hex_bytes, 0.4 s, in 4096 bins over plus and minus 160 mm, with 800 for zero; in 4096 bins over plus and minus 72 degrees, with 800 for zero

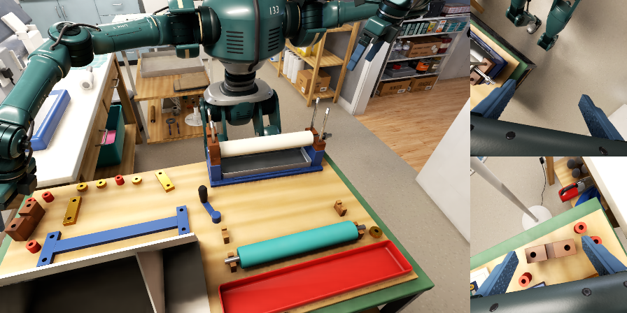R -508 458 357, -42 91 -1, -2 0 100, 95. L 361 271 727, -17 97 19, 75 0 66, 94. Base. Camera 548, 0 66 75, 100 1 0

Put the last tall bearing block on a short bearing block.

7BC80589680080080023C800800800800800800244800800800
